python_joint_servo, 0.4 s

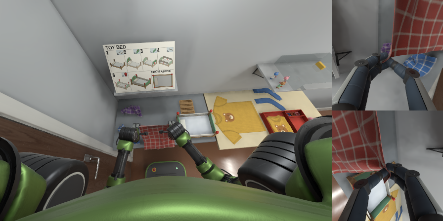R joints -36 -18 117 -2 -91 36, 412 -55 262, 74 4 -67, 67 -3 74, 0, tips 0 -6 146, 12 4 147, -12 5 148. L joints -11 -26 122 -2 -88 11, 406 180 261, 74 0 -67, -67 0 -74, 0, tips 0 3 146, 12 -7 148, -12 -2 146. Torso joints 836. Base. Camera 96 -3 1063, 47 -3 -88, -6 -100 0
right.servo_j([-0.629, -0.314, 2.036, -0.038, -1.584, 0.623])
right.gripper.move(0.000)
right.move_thumb(0.000, -0.006, 0.146)
right.move_index(0.012, 0.004, 0.147)
right.move_middle(-0.012, 0.005, 0.148)
left.servo_j([-0.196, -0.460, 2.135, -0.026, -1.540, 0.199])
left.gripper.move(0.000)
left.move_thumb(0.000, 0.003, 0.146)
left.move_index(0.012, -0.007, 0.148)
left.move_middle(-0.012, -0.002, 0.146)
torso.move(0.836)
base.move(0.000, 0.000, 0.000)

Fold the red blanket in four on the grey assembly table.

right.servo_j([-0.546, -0.218, 1.881, -0.027, -1.522, 0.543])
right.move_thumb(0.000, 0.012, 0.136)
right.move_index(0.012, -0.010, 0.140)
right.move_middle(-0.012, -0.012, 0.140)
left.servo_j([-0.162, -0.343, 1.980, -0.022, -1.501, 0.165])
left.move_thumb(0.000, -0.015, 0.136)
left.move_index(0.012, 0.010, 0.140)
left.move_middle(-0.012, 0.009, 0.140)
